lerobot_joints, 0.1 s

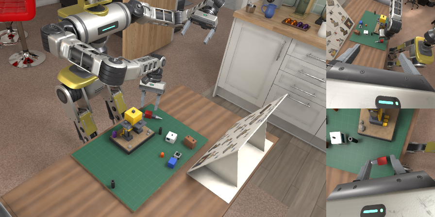R joints 87 1 -106 97 -101 96 165, 363 -3 880, 15 -35 -93, -92 -38 -1, 54. L joints 44 64 -10 101 -55 99 -48, 384 271 1142, 3 -80 -59, -100 -4 0, 110. Torso joints 415. Base. Camera 920 -766 1666, -41 65 -64, 79 60 10
{"right_j1.pos": 87.3, "right_j2.pos": 1.1, "right_j3.pos": -105.5, "right_j4.pos": 97.4, "right_j5.pos": -100.9, "right_j6.pos": 96.4, "right_j7.pos": 165.3, "right_grip.pos": 49, "left_j1.pos": 44.4, "left_j2.pos": 64.4, "left_j3.pos": -9.6, "left_j4.pos": 100.6, "left_j5.pos": -54.5, "left_j6.pos": 99.3, "left_j7.pos": -47.8, "left_grip.pos": 100, "t1.pos": 415.2, "forward.pos": 0.0, "left.pos": 0.0, "turn_left.pos": 0.0}

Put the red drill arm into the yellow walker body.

{"right_j1.pos": 85.4, "right_j2.pos": 0.6, "right_j3.pos": -107.3, "right_j4.pos": 96.1, "right_j5.pos": -102.8, "right_j6.pos": 94.8, "right_j7.pos": 164.9, "right_grip.pos": 49, "left_j1.pos": 44.4, "left_j2.pos": 64.4, "left_j3.pos": -9.6, "left_j4.pos": 100.6, "left_j5.pos": -54.5, "left_j6.pos": 99.3, "left_j7.pos": -47.8, "left_grip.pos": 100, "t1.pos": 415.2, "forward.pos": 0.1, "left.pos": 0.0, "turn_left.pos": 0.0}
